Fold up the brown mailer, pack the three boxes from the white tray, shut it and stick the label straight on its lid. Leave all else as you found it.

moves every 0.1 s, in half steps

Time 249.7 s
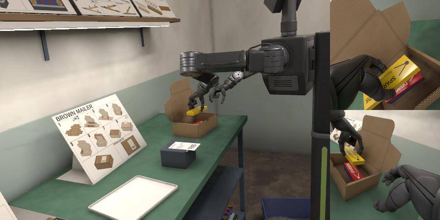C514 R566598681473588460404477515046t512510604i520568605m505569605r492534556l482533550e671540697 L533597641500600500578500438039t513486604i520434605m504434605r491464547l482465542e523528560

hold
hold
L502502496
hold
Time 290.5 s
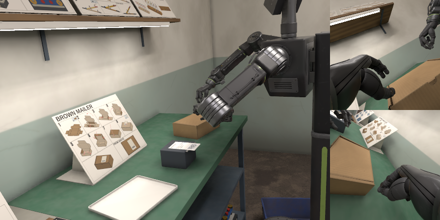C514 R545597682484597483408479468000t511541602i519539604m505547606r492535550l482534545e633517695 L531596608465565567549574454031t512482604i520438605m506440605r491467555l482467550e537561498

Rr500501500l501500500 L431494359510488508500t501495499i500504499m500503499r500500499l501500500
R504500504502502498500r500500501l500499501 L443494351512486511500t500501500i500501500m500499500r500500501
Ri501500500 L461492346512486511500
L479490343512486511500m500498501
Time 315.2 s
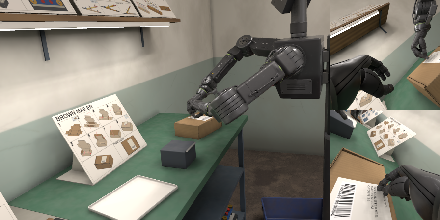C514 R528605646487598484409482463000t513547602i522540604m504539600r492535551l482534546e612521674 L524589591456569557539572443018t513476604i520446605m505445605r492466555l482467550e545555480

R502516498
R502510500
hold
hold
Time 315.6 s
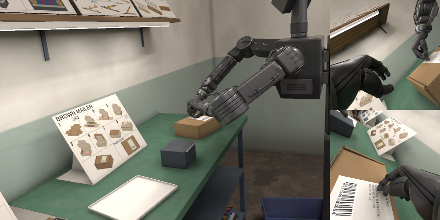C514 R528607646486598484409481463000t513547602i522540604m504539600r492535551l482534546e612522674 L525589591456569557539572443018t513476604i520446605m505445605r492466555l482467550e545555480

hold
R502496500 Lt500506500i500494500m500494500
R504486500i501499500 Lt500511500i500489500m500489500
R508476500t495485503i503506501m500511504r500500501l500500501 Lt500516500i500484500m500484500
R516466503t495472504i503520502m499524505r500500502l500499502 Lt500513500i500487500
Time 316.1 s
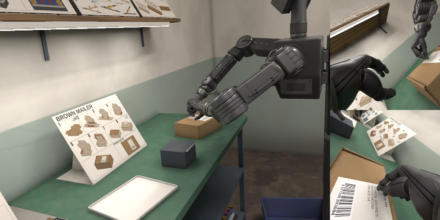C514 R528605646487598484409481463000t514545602i523542604m504541601r492535552l482533547e612521674 L524590591456569557539572443042t513488604i520433605m505433606r492466555l482467550e545555480

R538460506t494462503i502530501m500529504r499500503
R559456513t496469502m499527502r500500502l500499502
R587460520t500481499i498515499m501515499r500500502 Lm500499500
R607466525i497506499m501507500l500500501
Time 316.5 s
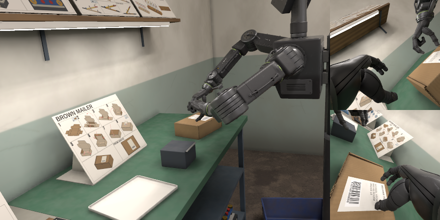C514 R538598648486598485409481463050t509509605i524571605m504572604r492534554l482532549e619514677 L524589591456569557539572443052t513493604i520428605m505428605r492466555l482467550e545555480

R611472523t502496499l500500501
R607476521t502498500i498501500r500499501e600482537
R603478521i498500500e606498535
R603478521e622514536
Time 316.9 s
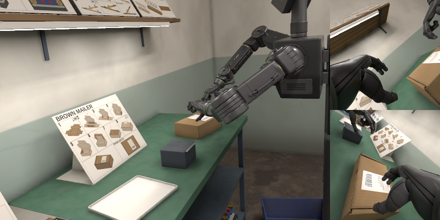C514 R555594652486598484409481463054t511506605i521572605m504573605r492534555l482532550e636510684 L524589591456569557539572443053t513493604i520428605m505428605r492466555l482467550e545555480

R607478523t501500500e633524530
R609476525m501499500e643536523
R607478523t501500500e647550515
R589482518t501500500i499500501e628554506
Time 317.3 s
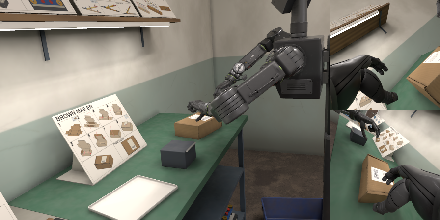C514 R570591655486598484409481463053t511506605i521572605m505572605r492533556l482532550e659515688 L525589591456569557539572443053t513493604i520428605m505428605r492466555l482467550e545555480

R565488513t501500500e596548501
R538492508e552532496
Re522516497
hold
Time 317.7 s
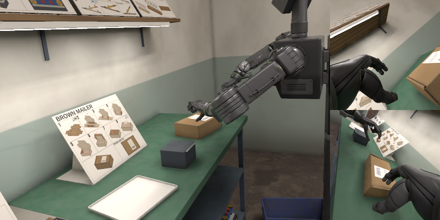C514 R578589657486598484409481463053t512506605i520572606m505572605r492533556l482532550e671521688 L525590591456569557539572443053t513493604i520428605m505428605r492466555l482467550e545556480

hold
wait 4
L502500496
hold
hold
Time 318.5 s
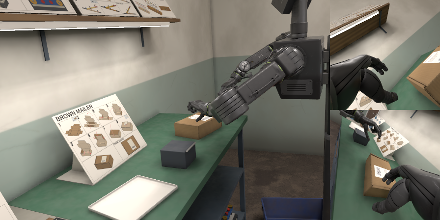C514 R579589657487598484409482463053t512506605i520572606m505572605r492533556l482532550e671521688 L525590591456569557539572443053t513493604i520428605m505428605r492466555l482467550e545556480

L502498498
hold
hold
hold
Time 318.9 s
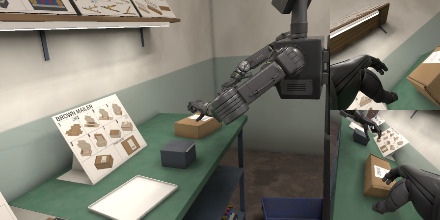C514 R579589657487598484409482463053t512506605i520572606m505572605r492533556l482532550e671521688 L525589591456569557539572443053t513493604i520428605m505428605r492466555l482467550e545556480

hold
hold
hold
hold
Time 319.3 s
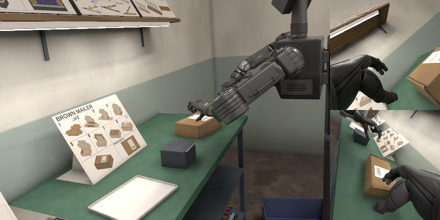C514 R579589657487598484409482463053t512506605i520572606m505572605r492533556l482532550e671521688 L525589591456569557539572443053t513493604i520428605m505428605r492466555l482467550e545556480

done
